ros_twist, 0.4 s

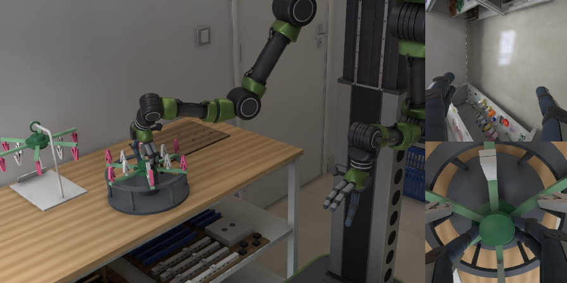R 595 -483 129, 0 1 -100, -1 100 1, 51, tips 0 -34 145, 12 34 146, -12 34 146. L 431 220 124, 71 0 -71, -71 0 -71, 126, tips 0 75 145, 12 -74 147, -12 -74 147. Base. Camera 1574 922 955, -62 -67 -41, -71 70 -5

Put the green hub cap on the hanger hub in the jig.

right_twist: {linear: {x: 0.000, y: 0.000, z: 0.000}, angular: {x: 0.00, y: 0.00, z: 0.00}}
right_gripper: {position: 0.057}
right_thumb: {thumb_x: 0.000, thumb_y: -0.029, thumb_z: 0.004}
right_index: {index_x: 0.000, index_y: 0.026, index_z: 0.004}
right_middle: {middle_x: 0.000, middle_y: 0.025, middle_z: 0.003}
left_twist: {linear: {x: 0.000, y: 0.000, z: 0.000}, angular: {x: 0.00, y: 0.00, z: 0.00}}
left_gripper: {position: 0.126}
left_thumb: {thumb_x: 0.000, thumb_y: 0.000, thumb_z: 0.000}
left_index: {index_x: 0.000, index_y: 0.000, index_z: 0.000}
left_middle: {middle_x: 0.000, middle_y: 0.000, middle_z: 0.000}
cmd_vel: {linear: {x: 0.000, y: 0.000}, angular: {z: 0.000}}
